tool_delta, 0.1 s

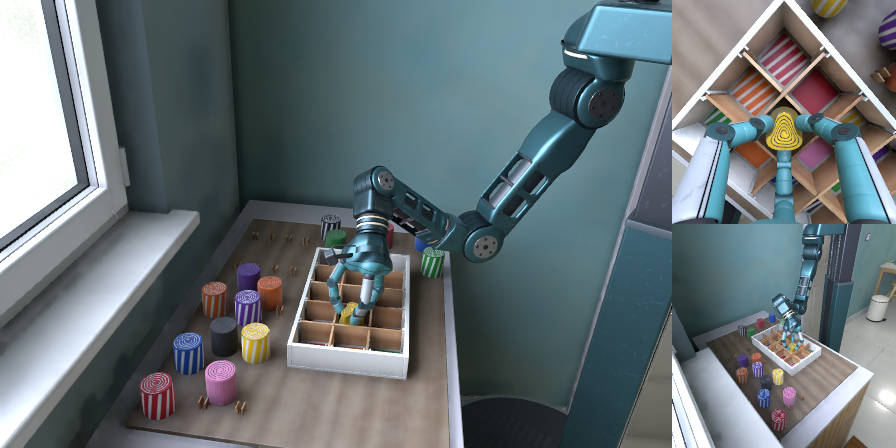R 51 638 865, -20 97 -16, -15 13 98, 30, tips 0 -23 153, 20 12 153, -20 11 153. Base. Camera 707, 1 46 89, 100 -3 0

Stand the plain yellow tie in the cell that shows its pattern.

R501499497500500500524t500485501i513508501m487508501 B500500500
